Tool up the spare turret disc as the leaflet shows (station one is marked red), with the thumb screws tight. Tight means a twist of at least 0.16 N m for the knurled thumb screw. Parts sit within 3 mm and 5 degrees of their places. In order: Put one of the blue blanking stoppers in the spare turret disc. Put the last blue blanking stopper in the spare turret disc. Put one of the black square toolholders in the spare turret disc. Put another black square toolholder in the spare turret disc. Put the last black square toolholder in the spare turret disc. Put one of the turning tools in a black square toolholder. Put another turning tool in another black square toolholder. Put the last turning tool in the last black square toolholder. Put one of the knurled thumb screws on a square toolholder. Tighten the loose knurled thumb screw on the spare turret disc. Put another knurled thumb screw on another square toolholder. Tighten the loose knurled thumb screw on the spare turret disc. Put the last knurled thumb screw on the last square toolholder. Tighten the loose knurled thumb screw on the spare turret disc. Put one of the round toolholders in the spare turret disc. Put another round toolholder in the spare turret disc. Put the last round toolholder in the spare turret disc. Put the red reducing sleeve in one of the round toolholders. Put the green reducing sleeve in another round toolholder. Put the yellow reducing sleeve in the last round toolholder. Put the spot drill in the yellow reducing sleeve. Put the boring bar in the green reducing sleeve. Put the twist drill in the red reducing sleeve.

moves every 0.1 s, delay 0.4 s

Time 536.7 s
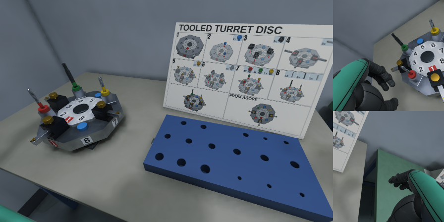C540 R619522272500600500567500574096t515488623i521606624m504606625r487607622l472604602e625531195 L377534320495600503495502400020t515471624i524436625m506436625r490460566l479461559e375544233 E517532

hold
hold
hold
hold
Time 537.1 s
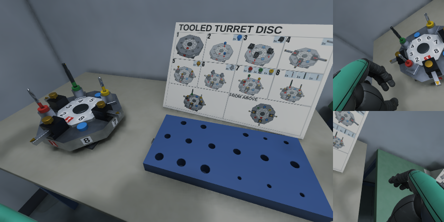C540 R619522272500600500567500574096t515488623i521606624m504606625r487607622l472604602e625531195 L374534311496600502495502400020t515471624i524436625m506436625r490460566l479461559e376546228 E517532

hold
hold
hold
hold
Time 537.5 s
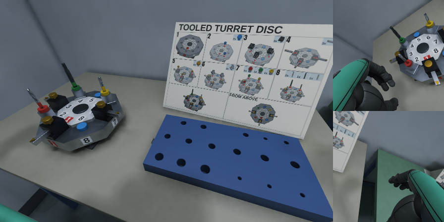C540 R619522272500600500567500574096t515488623i521606624m504606625r487607622l472604602e625531195 L374534311496600502495502400020t515471624i524436625m506436625r490460566l479461559e375545228 E517532

hold
hold
hold
hold
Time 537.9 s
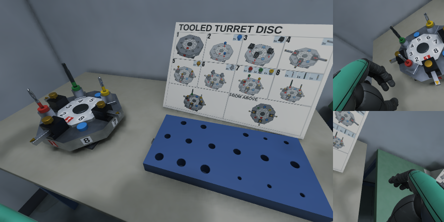C540 R619522272500600500567500574096t515488623i521606624m504606625r487607622l472604602e625531195 L374534311496600502495502400020t515471624i524436625m506436625r490460566l479461559e375545228 E517532

hold
hold
hold
hold
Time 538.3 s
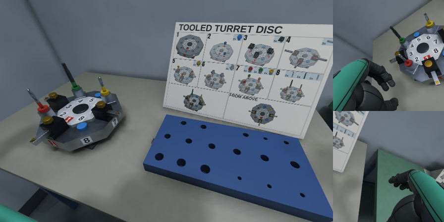C540 R619522272500600500567500574096t515488623i521606624m504606625r487607622l472604602e625531195 L374534311496600502495502400020t515471624i524436625m506436625r490460566l479461559e375545228 E517532

done
